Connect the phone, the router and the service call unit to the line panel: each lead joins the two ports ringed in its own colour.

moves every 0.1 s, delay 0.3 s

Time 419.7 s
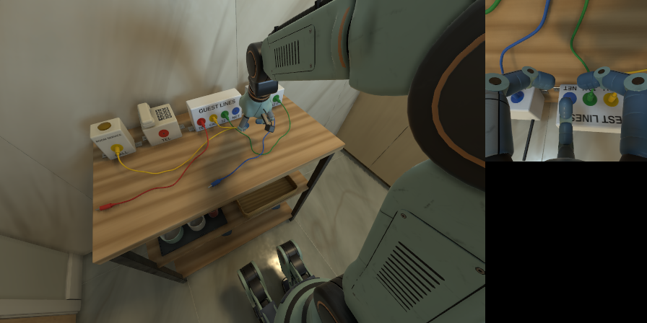C551 R505593368491593536403484517030t500477633i520511633m480511633e541507270

R485501474491516503500
R485501474492516502500
R485502473492516502500
R485502473492516502500
R485502474492516501500
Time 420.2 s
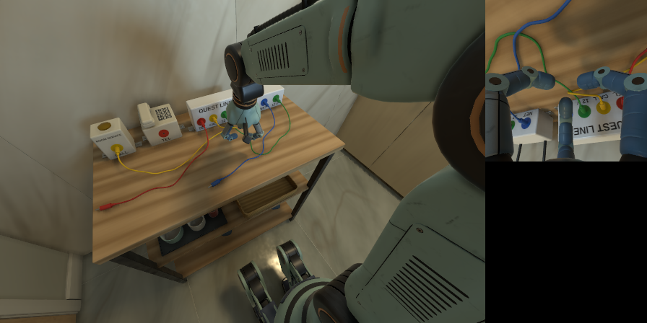C551 R498594355494597524412483545030t500477633i520511633m480511633e542507268

R485503474492516500500
R485503474492516500500
R486503474493516500500
R486503475493516500500
R488503479494514500500
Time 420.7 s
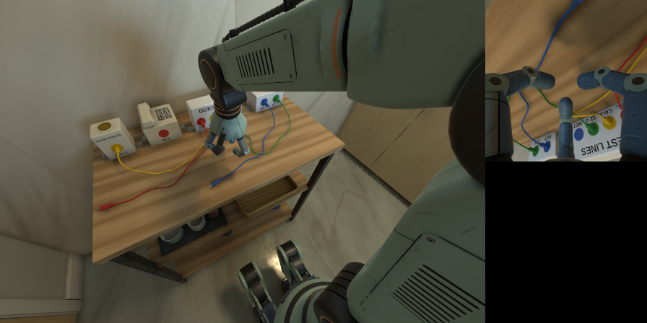C551 R490596340498599511431490572030t500477633i520511633m480511633e542507268

R490504483495511499500
R493504488496508499500
R496503493498505500500
R498502497
hold
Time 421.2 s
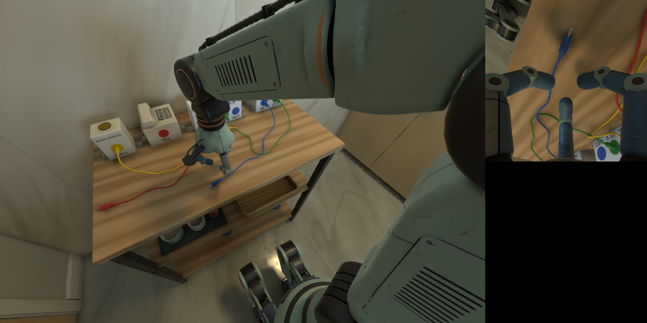C551 R483597328500600501452499588030t500477633i520511633m480511633e541507269

hold
hold
R500504498499499500500
R499509497499497500500
R498517496500496500500
R498523494500495500500
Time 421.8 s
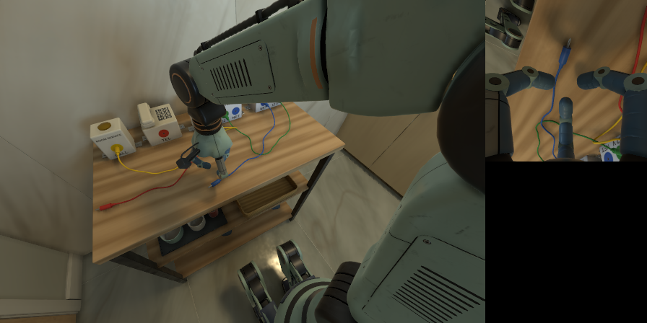C551 R482599326500600500454500589030t500477633i520511633m480511633e541507269

R499525495
R499523498
R500517500
R500511500
R500505500
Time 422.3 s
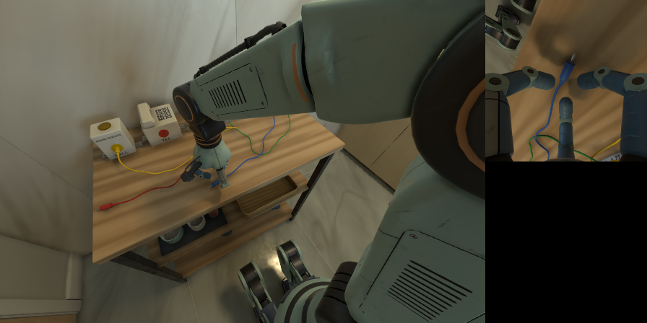C551 R482610324500600499449501586030t500477633i520511633m480511633e538509272

hold
hold
Rt500505500i496498500m504498500
hold
Rt500505500i496498500m504498500
Rt500504500i496498500m504498500
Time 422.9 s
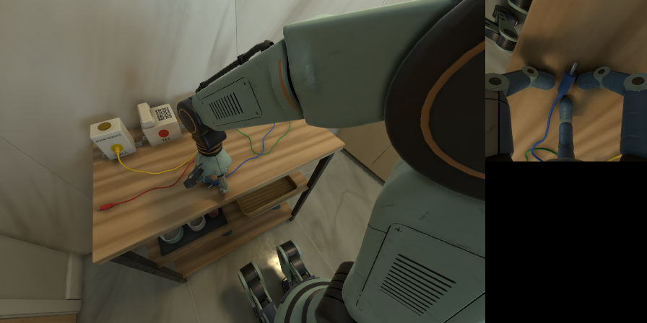C551 R482613325500600499449501586030t500477633i520511633m480511632e537509273

Rt500503500i496498500m504498500
Rt500503500i496498500m504498500
Rt500499500i500499500m501500500
Rt500503498i496497497m504497497
Rt500508495i490494493m510494493
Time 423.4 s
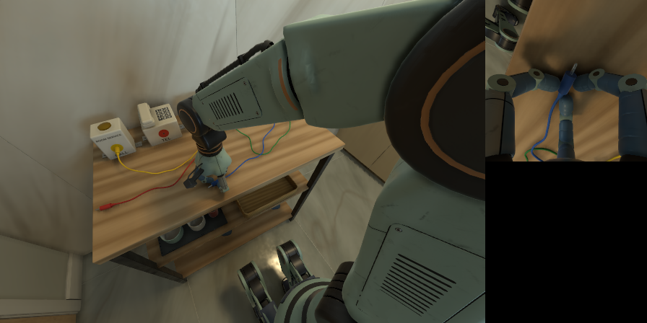C551 R482613324500600499449501586017t500484633i514508633m486508633e537509273

Rt500511493i486492490m513492490
R500496500
R500490501501500500500t500511494i491492493m508493494
R501482504501503501500t500509495i495493495m505494496
R503475509501508502500t500507497i497494497m503495498
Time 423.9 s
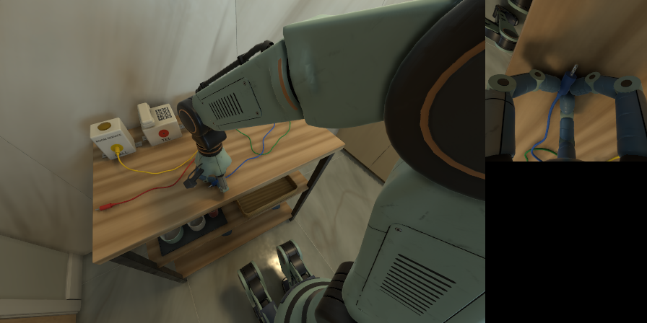C551 R482613324500600499449501586008t500485632i507508630m493507629e537509273

R505475513502512502500t500507496i497494496
R507479517503515503500m504495497
R508483519503518504500
R508487520503518504500
R508491520503518504500
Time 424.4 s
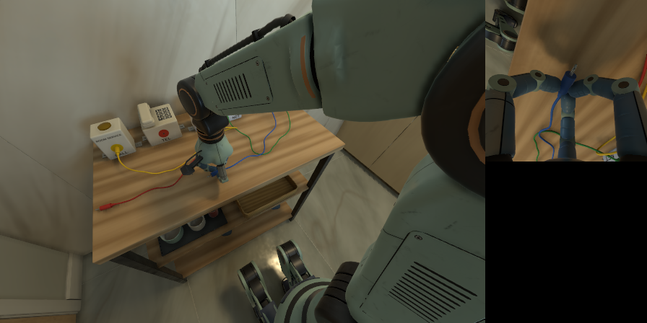C551 R483602329497600502461497592008t500485632i507508630m493507630e541507269

R508494520503518505500
R508495519502518505500
R507496519502518505500
R508497520502518506500
R508498520502518506500
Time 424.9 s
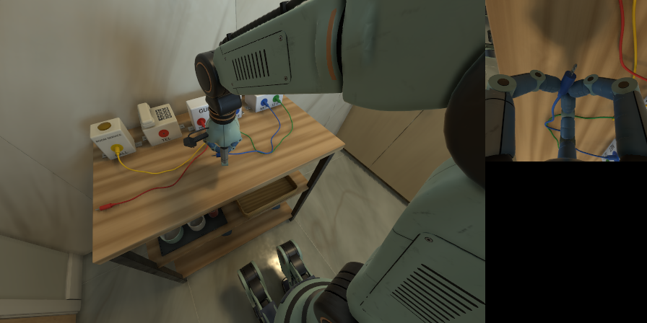C551 R488596340490599509495490599008t500485632i507508630m493507630e542507268

R508499519501518506500t500509495i495494495m505494496
R508500519501518506500t500508496i496494496m503495497
R508500519501518506500t500509495i495493495m505494496
R508501519501517507500t500509494i494493494m506493494
R508501520500517507500t500510493i493492492m507493493
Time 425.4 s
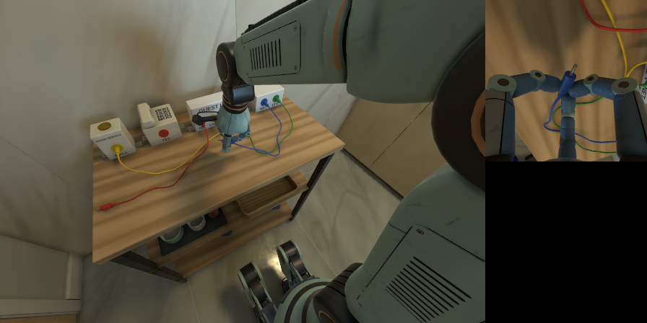C551 R492595351483597516530490595008t500485632i507508630m493507630e542507269

R508501520500518507500t500509494i494493494m505494495
R507502520500518507500t500510494i493493493m506493494
R507503520500517508500i493492493m507493494
R508504520500517508500
R508504521499517508500t500509495i495493495m505494495
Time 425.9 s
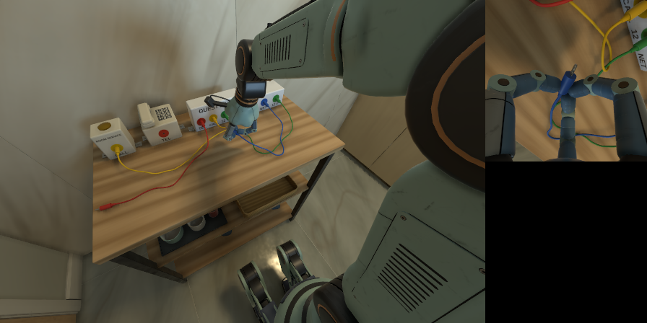C551 R496595362477595522561496579008t500485632i507508630m493507630e541508272

R507505521499517508500t500510494i493492493m506493494
R506507522499517509500t500509495i495493494m505493495
R506508523499516509500t500510494i493492493m506493494
R506511524498516509500t500509495i495493494m505493495
R504514523498514508500t500510494i493492493m506493494
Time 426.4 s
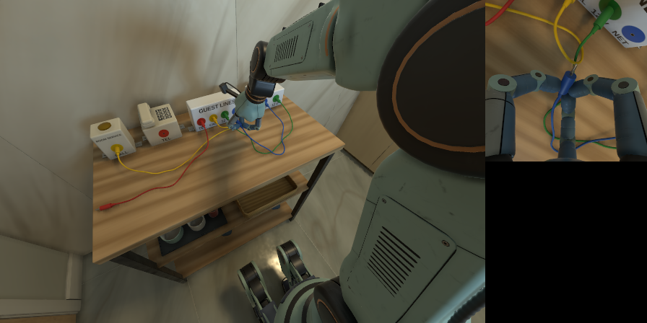C551 R500598374471591529583509556008t500485632i507508630m493507630e539510278

R502517521499511506500t500509495i495493495m505493495
R500517516499508505500t500507496i497494496m503494497
R499514510
R499508505
R499503502501501500500
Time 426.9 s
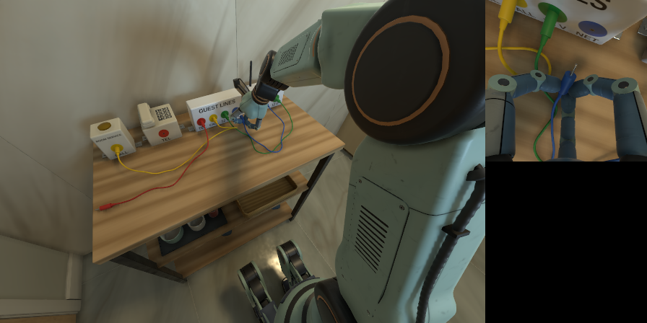C551 R502606387465587534592524531008t500485633i507508630m493507630e538515288

hold
hold
hold
R495502505497498498500
R491503510495497497500
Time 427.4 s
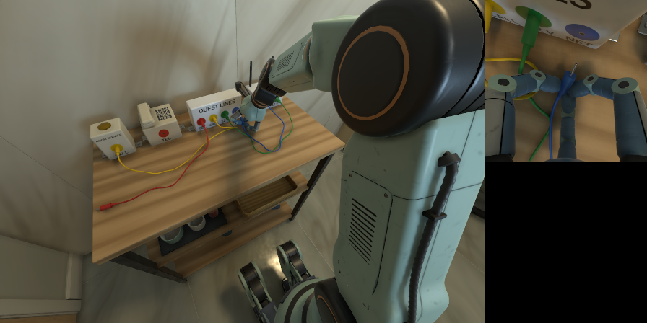C551 R501608388465587535592525530008t500485633i507508630m493507630e538515290

R491502513
R493500512
R494500509
R496500507
R498499504t500508495i496494495m504494495
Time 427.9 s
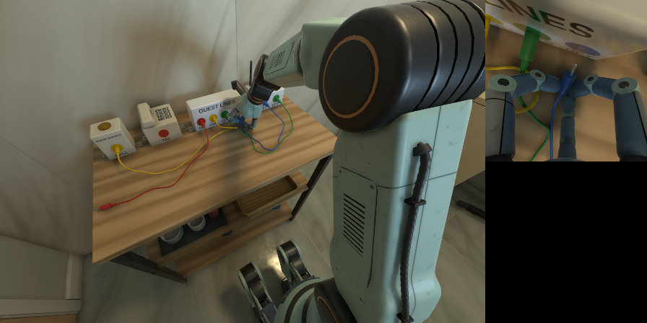C551 R498609392467589530592524531008t500485633i507508630m493507630e536519296

R498497504t500509494i494493494m505493494
R498496502503501501500i493492493m506492493
R499495501506502503500t500510494m507492493
R500493501508502504500
R501491501510502505500m508492493
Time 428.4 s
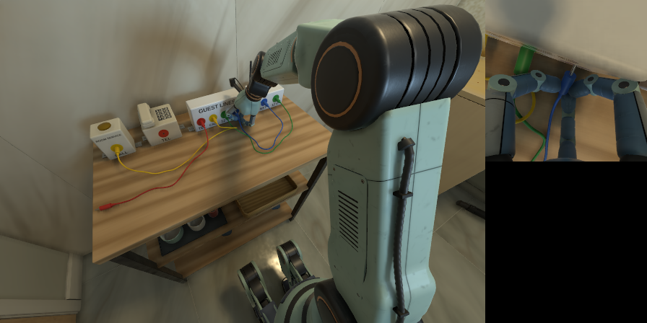C551 R497608395466589530592524532008t500485632i506508630m493508630e536520297

R501491502511503505500
R501493503511503505500t500511494i493491493m510492493
R500495504509502504500
R500498503506501503500
R500499502503501501500i495491493m508493494
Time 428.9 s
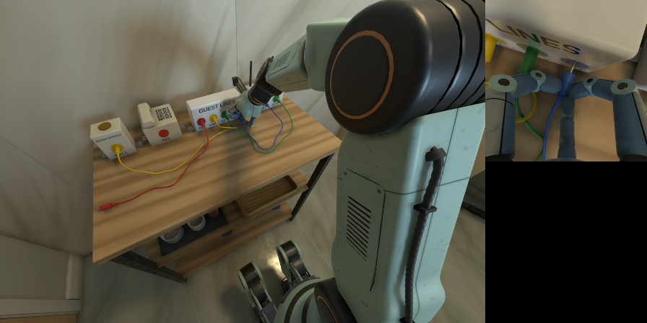C551 R497605395460580545591526533008t500485632i505509630m492507630e537516290

Rt500512493i494490492m509492493
hold
hold
R499500504t500514491i491489490m512491491
R498500507m512491490
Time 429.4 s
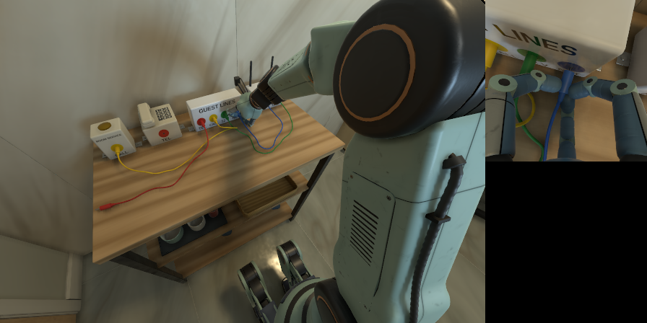C551 R497604396459575552590527533007t500485633i505509630m492507630e538515289

R497499509i491488489
R496499510
R497500508t500514490
R497500507
R497500507
hold
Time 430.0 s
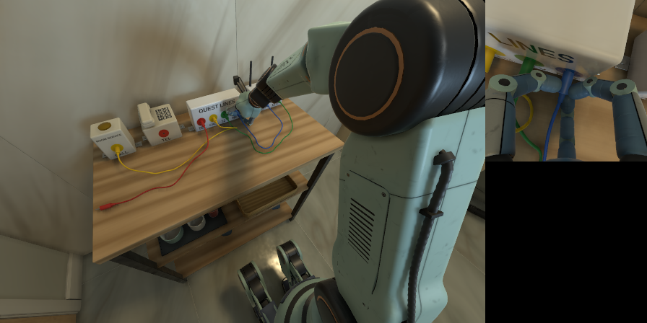C551 R496604398459575551590527533007t500485633i504509630m492507630e537516291

R499499504
R500499501
R501499499
R502499498
hold
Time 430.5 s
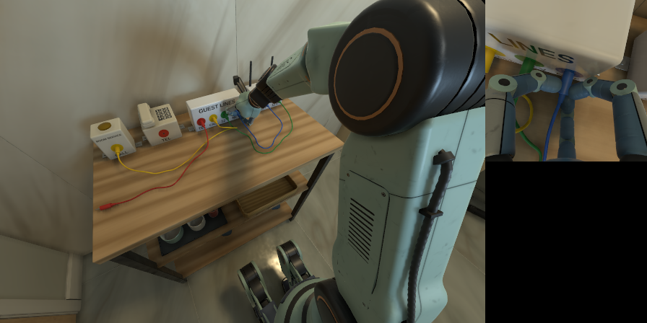C551 R496604397458575552590527533007t500485633i504509630m492507629e537516290

hold
hold
hold
hold
hold
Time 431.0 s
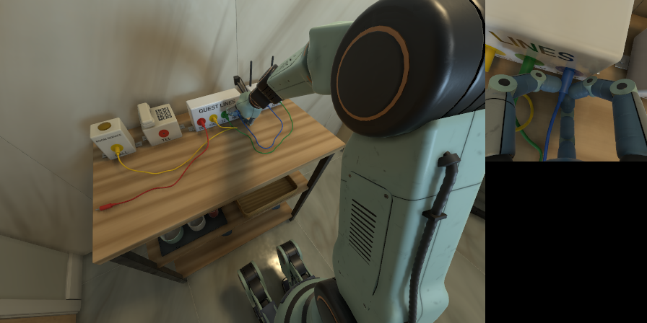C551 R497604397459575552590527533007t500485633i505509630m493506630e538515290

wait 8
Rt500515490i489490489m512491490
Rt500513492i491492491m510492492
Rt500504496i501497497m500498498
R501499499t500494499i511503501m490504501
Rt500492500i514505502m487505502
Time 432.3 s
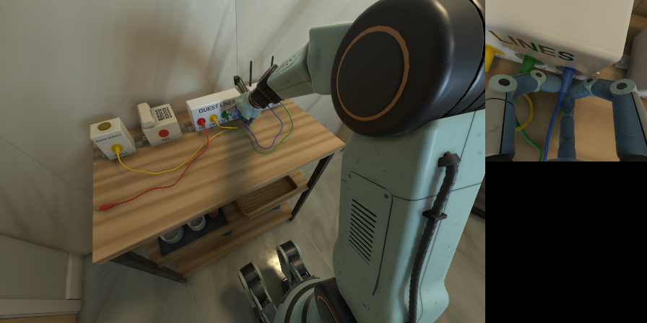C551 R497604397459575552590527533007t500485633i505509631m493506630e538515289

R501498498t500492500i515505503m486505503
R501498497i509502502m492503502
R501495496t500499500i504499501m498501501
R500491493500499499500i500499500
R496484482500496497500
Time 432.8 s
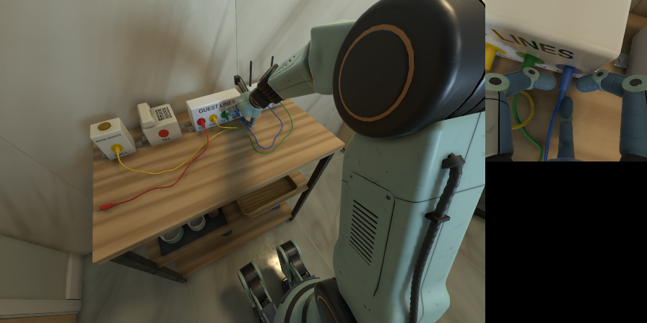C551 R497603396459575552590527533031t500477633i520513633m480511632e538515289

R491477471500494494500
R483477463500491491500
R475481462500488488500
R470487464500487487500
R469489466500486488500
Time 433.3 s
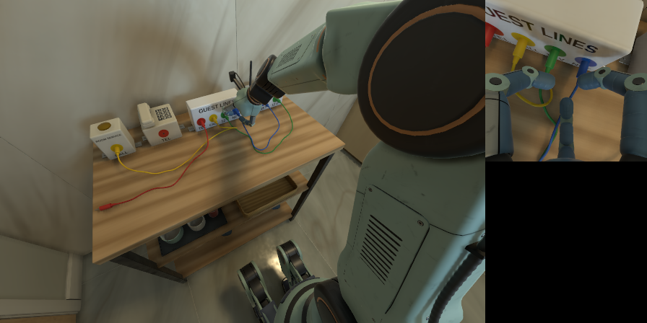C551 R492593382462579548589517543031t500477633i520512633m480512633e539510277

R468492466499485488500
R468495468499486488500
R466496469499485489500
R466496470498485490500
R466498471497485490500
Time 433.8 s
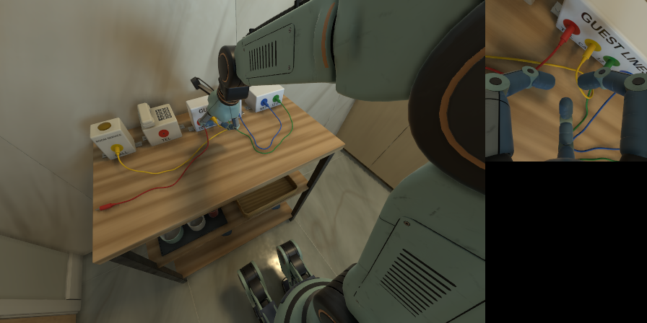C551 R475589363470587539576497565031t500477633i520512633m480512633e540508270

R465499471497485490500
R465500471498484490500
R466500472498484491500
R466500472497484491500
R465501472496485492500
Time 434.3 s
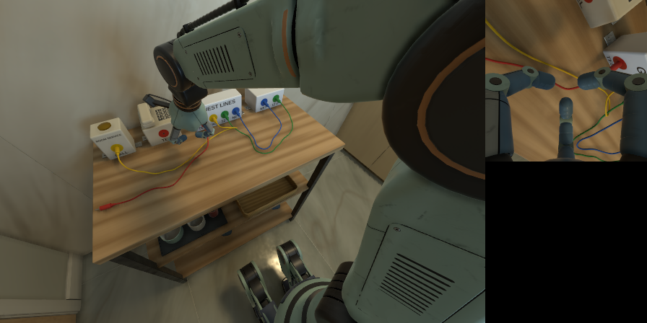C551 R456588346478593528553487584031t500477633i520512633m480512633e535510274

R464502471496484492500
R465502472496484492500
R465502472496484493500
R465503472495484493500
R466504472495484494500
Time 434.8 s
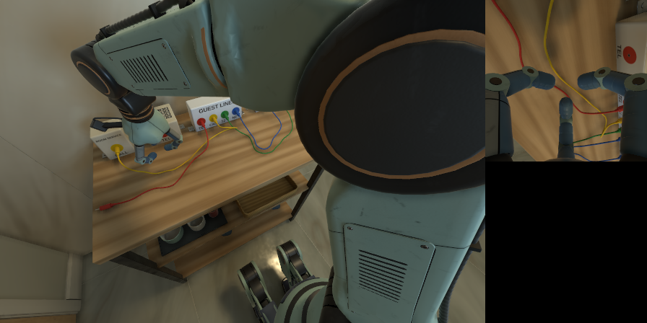C551 R437589330487598517523486596031t500477633i520512633m480512633e522515278

R465506472495484494500
R465507472495484494500
R466510473494484495500
R472513477495486496500
R478514482496489497500
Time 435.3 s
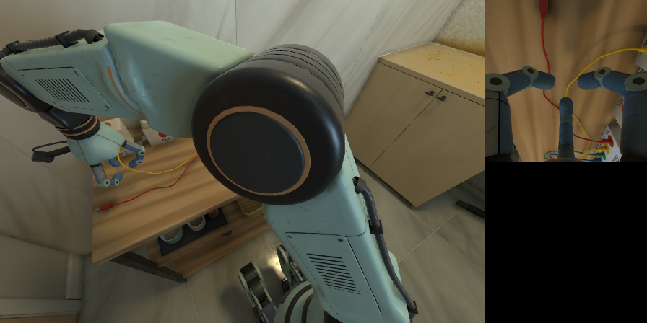C551 R418592315496600505492494599031t500477633i520512633m480512633e503525280

R486513488497494498500
R494511495499498499500
R498506499500499500500
hold
hold
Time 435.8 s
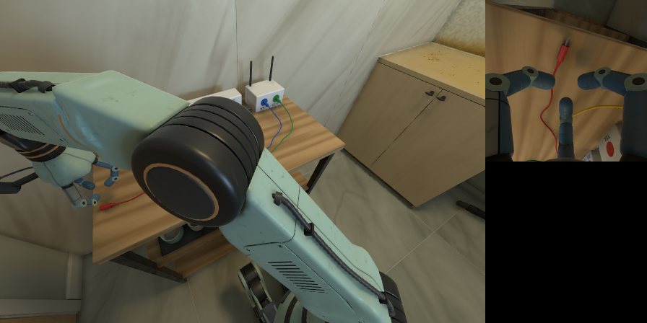C551 R410598307501600500478500597031t500477633i520512633m480512633e491534280

hold
R500504499
R500509497
R499517494
R499523493
R499525495
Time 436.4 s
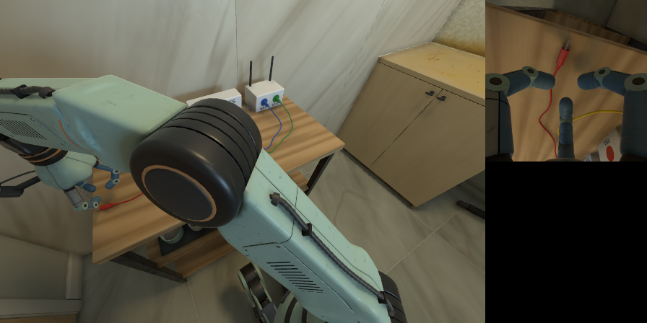C551 R410600307501600500477500597031t500477633i520512633m480512633e491534280

R500523498
R500517500
R500511500
R500506500
hold
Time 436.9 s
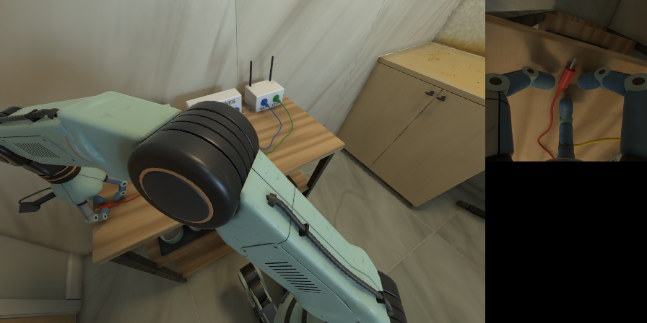C551 R409612305501600500477500597031t500477633i520512633m480512633e490535280

hold
Rt500505500i496497500m504498500
hold
Rm504498500
Rt500503500i496498500m504498500
Rt500503500i496498500m504498500
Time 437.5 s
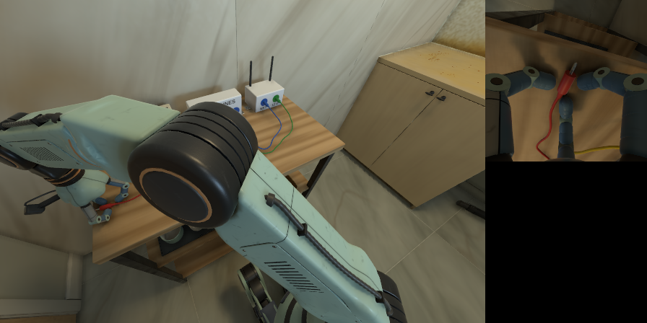C551 R409613305500600500477500597023t500481633i517510632m483510632e490535280

Rt500503500i496498500m504498500
Rt500499500i496498500m504497500
Rt500502498i497497497m504497497
Rt500506496i492495494m508495494
Rt500510494i490493491m510494491
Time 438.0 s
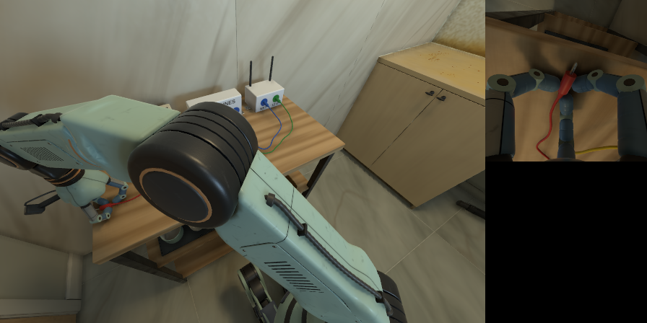C551 R409613305500600500477500597015t500483633i512508633m488508633e490535280

R500496500t500510494i489493492m510494492
R501489501m508494494
R503481503500503501500t500510495m507494495
R505474507501508502500t500508496i495494496m505495497
R508472512503512503500t500507497i497495497m503496498
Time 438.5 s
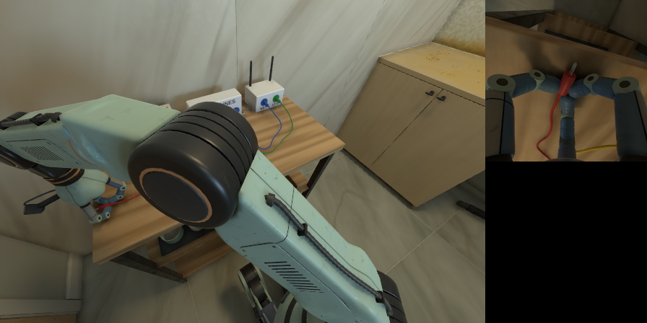C551 R409610305500600500478500598007t500484631i507507629m493506629e491535280

R511477515504515504500
R513482517503517505500
R514487518503517505500t500507496
R514491518503518505500
R514494518503518506500
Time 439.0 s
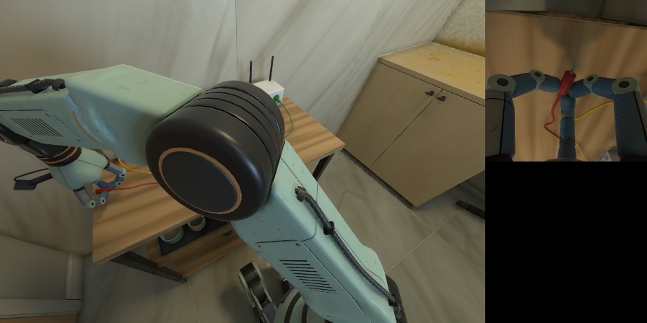C551 R414599312494600505501495600008t500484632i507507630m493507629e499528280

R513496517503517506500i496494496m504495496
R513497518503518506500t500508495
R514498518502518506500
R514499517501517507500i495494495m505494496
R514500518501517507500t500509494i494493494m506494495
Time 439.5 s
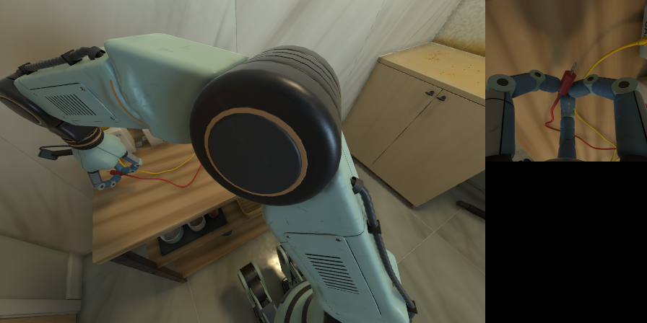C551 R421595322486598514535492593008t500484632i507507630m493506629e509522280

R513501518501517507500
R513501518501517508500t500507496i496494496m504495497
R513502518501517508500t500508495i495494495m505495496
R514502518501517508500t500507496i497495497m503496497
R513504519500517508500t500508495i495494495m504495496
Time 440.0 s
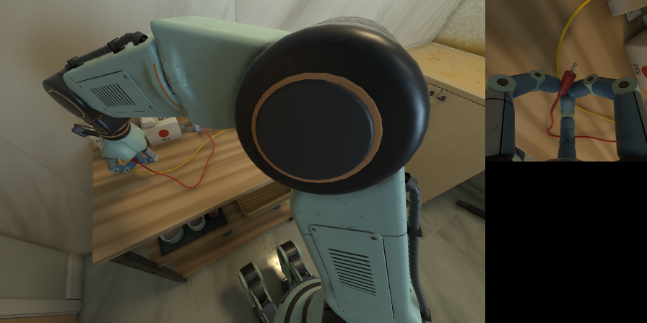C551 R428595332478595521564498577008t500485632i507507630m493506629e517517280

R513505520500517509500m505494496
R512507520500516509500
R512508521499516510500t500509494i494493494m506494495
R511510522499516510500t500510494i493492493m507493494
R508515521499514508500t500507496i497495497m503496497
